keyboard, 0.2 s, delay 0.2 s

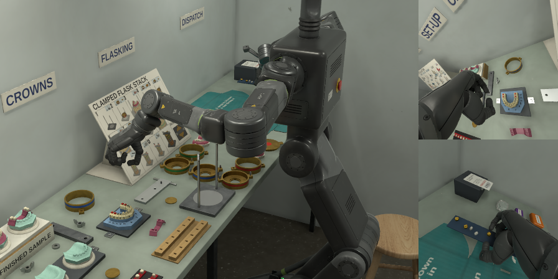R 228 887 2453, -27 95 15, 47 0 88, 19, tips 17 23 107, 17 69 108, 6 45 63, -10 44 56, -22 42 51. L -238 752 1393, 1 100 -1, 100 -1 0, 5, tips 17 -33 106, 18 -61 108, 6 -43 74, -10 -40 66, -22 -39 60. Base. Camera 944, 0 43 90, 100 0 0

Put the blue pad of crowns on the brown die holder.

R> d1 r1 s1 x15 L> d1 s1 B -40 38 -0.4
